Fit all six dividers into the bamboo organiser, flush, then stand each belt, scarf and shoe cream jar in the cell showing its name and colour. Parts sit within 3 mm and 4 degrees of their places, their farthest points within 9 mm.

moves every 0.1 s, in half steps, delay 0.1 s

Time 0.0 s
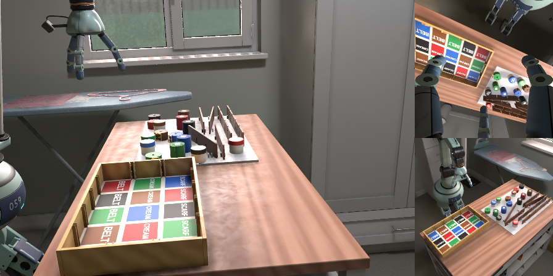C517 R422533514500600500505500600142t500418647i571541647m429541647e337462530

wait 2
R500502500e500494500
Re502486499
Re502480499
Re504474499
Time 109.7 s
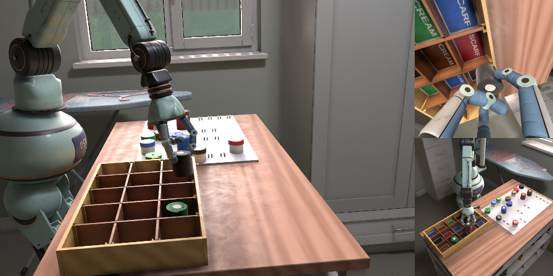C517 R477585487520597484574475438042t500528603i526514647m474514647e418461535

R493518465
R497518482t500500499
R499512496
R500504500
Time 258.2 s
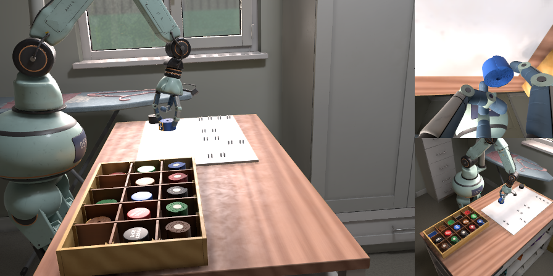C517 R456589591475595482471475408049t500528603i552530647m492504647e424458588

R486500390498502501500
R486498390
R487498391
R484500391
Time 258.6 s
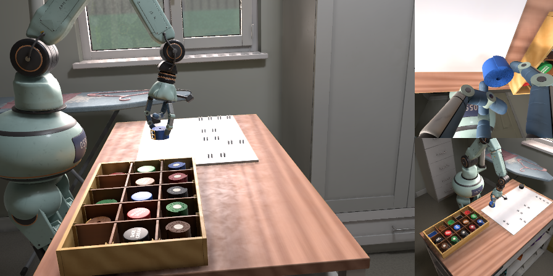C517 R453589567474595483470475408049t500528603i552530647m492504647e423455576

R485500393499502498500
R486498390
R486498390
R487500391
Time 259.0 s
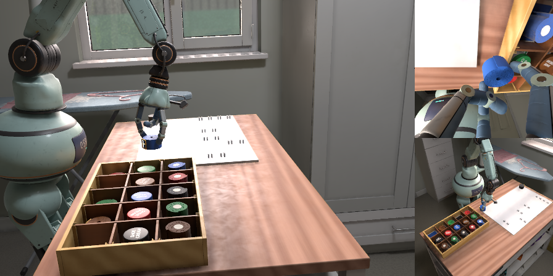C517 R449588544474595484469476408049t500528603i552530647m492504647e421454563

R487500391498502501500
R486498390
R486498390497502500500
R487500391
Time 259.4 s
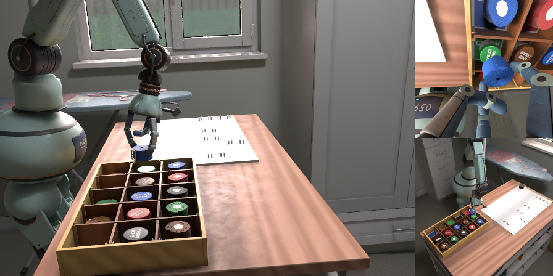C517 R446588520474595484468476408049t500528603i552530647m492504647e420456551

R487500391
R487498391498500501500
R486498390498502501500
R486500390
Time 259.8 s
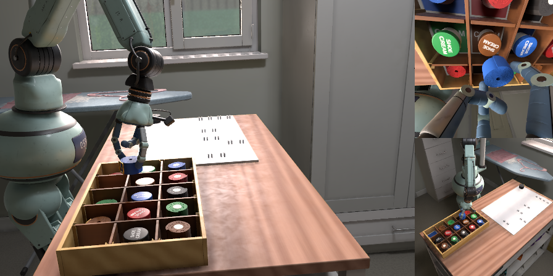C517 R443588496474595484467476409049t500528603i552530647m492504647e418459538

R486500390
R487500391497502500500
R487498391
R487498391
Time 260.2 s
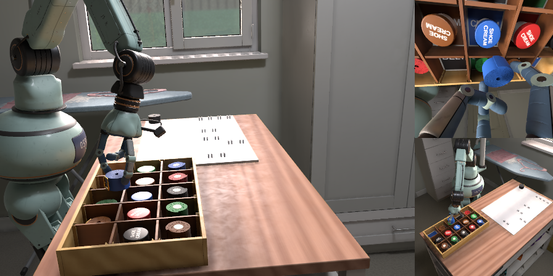C517 R440588472473595484466475409049t500528603i552530647m492504647e416465526

R485500393
R486502397
R487504401499502498500
R491510419
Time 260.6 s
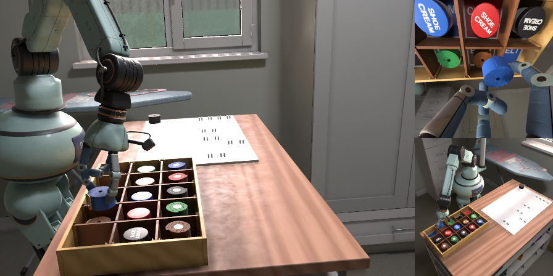C517 R436589448473595484465475410049t500528603i552530647m492504647e413475514

R492516441
R496518465
R499516483
R500510493
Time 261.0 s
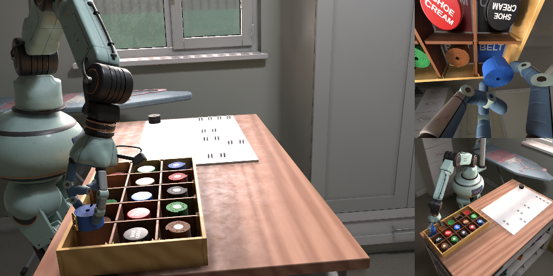C517 R435592435474595485464476410049t500528603i552530647m492504647e412484506

R500506497
hold
hold
hold
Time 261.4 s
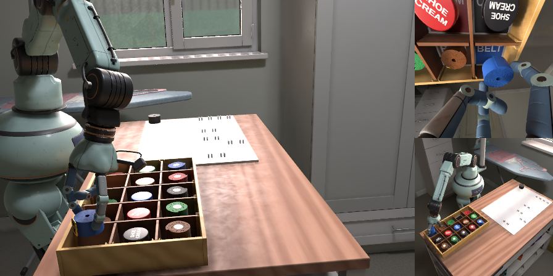C517 R435593433474595484464475410049t500528603i552530647m492504647e412485505

hold
R498508501498500501500
R498518501
R498534501
R500546500
